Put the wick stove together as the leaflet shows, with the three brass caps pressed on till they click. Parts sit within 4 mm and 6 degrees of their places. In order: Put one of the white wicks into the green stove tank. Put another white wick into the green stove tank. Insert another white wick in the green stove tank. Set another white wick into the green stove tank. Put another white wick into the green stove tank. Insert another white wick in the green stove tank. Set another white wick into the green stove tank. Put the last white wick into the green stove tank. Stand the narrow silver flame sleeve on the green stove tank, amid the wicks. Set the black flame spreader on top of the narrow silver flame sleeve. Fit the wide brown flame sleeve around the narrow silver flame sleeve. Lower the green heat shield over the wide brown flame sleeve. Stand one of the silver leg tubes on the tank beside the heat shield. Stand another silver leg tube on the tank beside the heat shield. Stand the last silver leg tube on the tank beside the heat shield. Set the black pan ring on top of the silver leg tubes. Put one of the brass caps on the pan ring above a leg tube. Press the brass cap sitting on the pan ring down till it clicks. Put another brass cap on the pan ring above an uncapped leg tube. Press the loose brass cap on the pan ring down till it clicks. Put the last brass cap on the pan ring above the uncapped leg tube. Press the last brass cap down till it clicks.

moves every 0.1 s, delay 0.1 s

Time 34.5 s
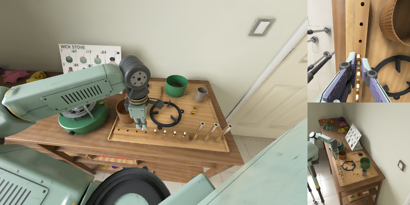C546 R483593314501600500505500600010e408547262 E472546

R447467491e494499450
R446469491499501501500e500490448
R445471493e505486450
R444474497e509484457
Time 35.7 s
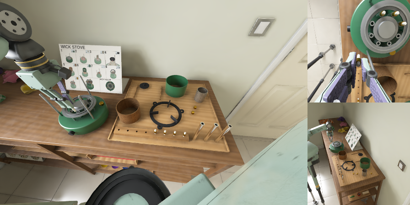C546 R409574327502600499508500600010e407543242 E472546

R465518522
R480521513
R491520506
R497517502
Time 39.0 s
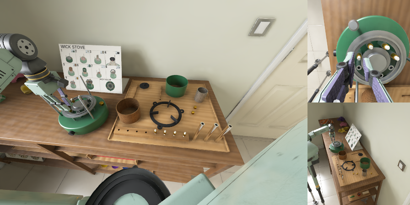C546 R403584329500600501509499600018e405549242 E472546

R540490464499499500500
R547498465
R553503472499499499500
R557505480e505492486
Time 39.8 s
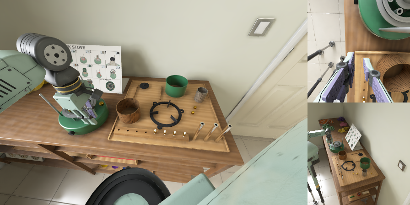C546 R449585312499600501507500600018e409541233 E472546

R561508502e499494539
R561508502e497502549
R562509502500499499500e501501556
R560509502500499499504e506504563
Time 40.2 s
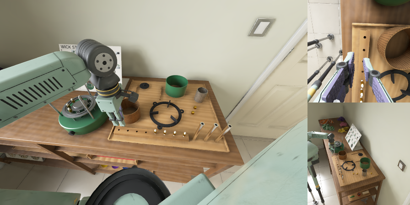C546 R476588313499600500506500600018e410539253 E472546

R559508502e511504565
R554507502e516505563
R541506501e515505548
R526507500500499499500e511502528
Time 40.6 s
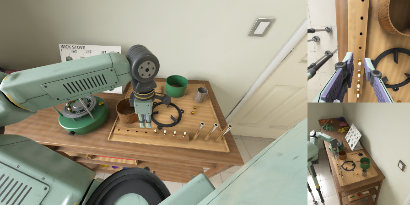C546 R498592314499600500506500600022e415540279 E472546

R512509500e505502513
R503509500
hold
R500501500
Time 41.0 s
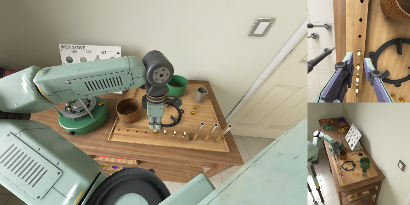C546 R501595314500600500505500600022e417541282 E472546

hold
hold
R500509501
R500519502
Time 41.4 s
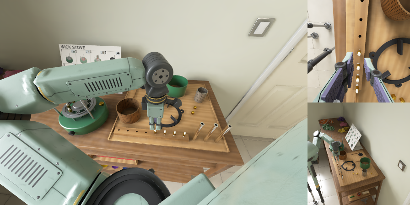C546 R501598314500600500505500600022e416541283 E472546

R500526501
R500528500
R500522500
R500513500501500500485
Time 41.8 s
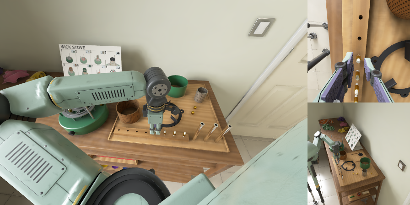C546 R501608315500600500505500600022e416545284 E472546

R500506500
R500502500
hold
hold
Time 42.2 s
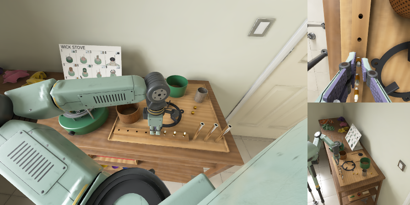C546 R501609315500600500505500600010e416545284 E472546

hold
R500498500500501500496
R500488500
R499476501
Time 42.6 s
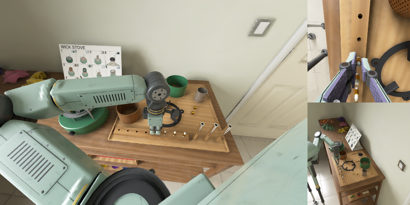C546 R501606315500600500506500600010e416545284 E472546

R492468506
R482464512499499500500
R470465520
R460469527500499500500
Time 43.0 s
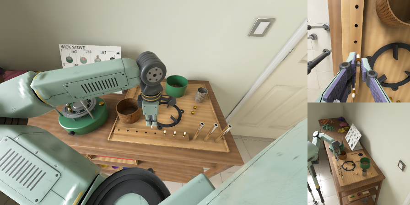C546 R493592320501600500505500600010e414543278 E472546

R453475530
R448480528500499501500
R446486526
R443489525e496494477
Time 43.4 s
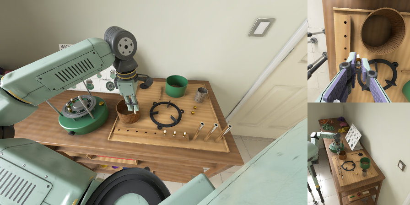C546 R471583332501600500504500600010e409547271 E472546

R443493523500499501500e498491478
R441493522e497499486
R441495522501499501500e496505493
R440496522e501493492
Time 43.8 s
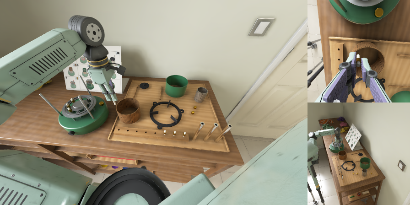C546 R446579341501600500502500600010e408546264 E472546

R442496521e503490496
R442495521501499501500
R444498521
R447501520
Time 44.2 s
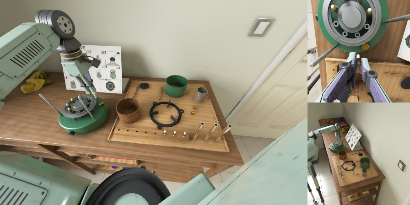C546 R421577350502600500501500600010e409545265 E472546

R463508514
R478515508500499502500
R490518504
R497516502
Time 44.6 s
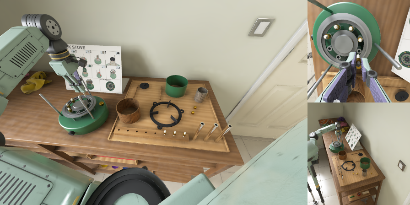C546 R409583354500600500501500600010e409548268 E472546

R500509500
R500503500
hold
hold
hold
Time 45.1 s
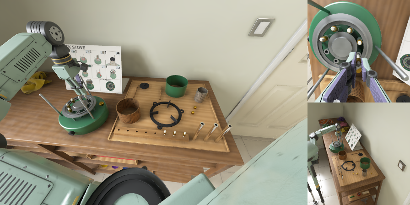C546 R409585354500600500501500600010e408549268 E472546

R501502500
R501504500
R500505500
R500505500
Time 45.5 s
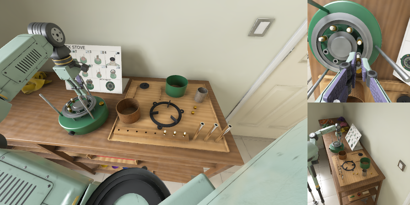C546 R409586354500600500501500600010e408549268 E472546

R500505500
R500506500
R500506500
R500505500
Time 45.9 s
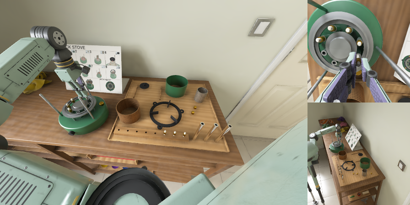C546 R409589354500600500501500600010e407551267 E472546

R500505500
R500505500
R500506500
R500506500
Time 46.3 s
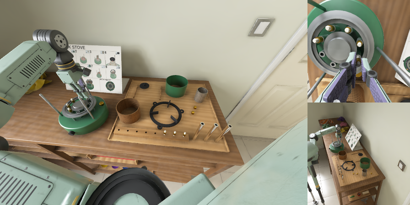C546 R409591354500600500501500600010e407552267 E472546

R500505500
R500504500
hold
hold
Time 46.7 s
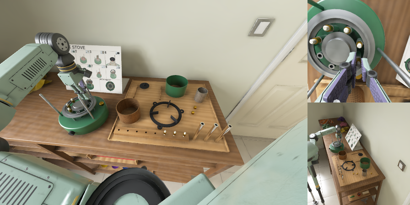C546 R409593355500600500501500600010e407553267 E472546

hold
R500499500500500500510
R500500500500500500508
R500500500
hold
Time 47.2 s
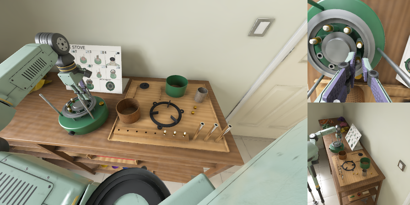C546 R409593355500600500501500600018e407553267 E472546

R500495500
R501485499
R509477496
R526475490
